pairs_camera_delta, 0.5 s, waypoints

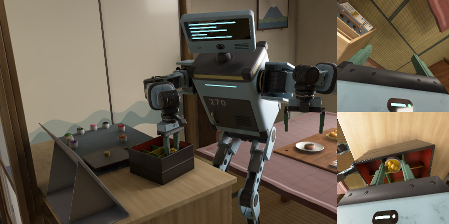R 15 151 1354, 6 96 27, -68 24 -69, 43. L 512 65 1269, 6 96 26, 92 4 -38, 110. Base. Camera 613, -6 -96 -26

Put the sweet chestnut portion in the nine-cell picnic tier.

R: position x=+1 y=+12 z=+4 rotation rx=-0.1 ry=+0.0 rz=+0.0 grip=-3 | L: position x=-1 y=-1 z=-1 rotation rx=+0.1 ry=+0.0 rz=-0.1 | base forward=+0 left=+0 turn_left=+0.0
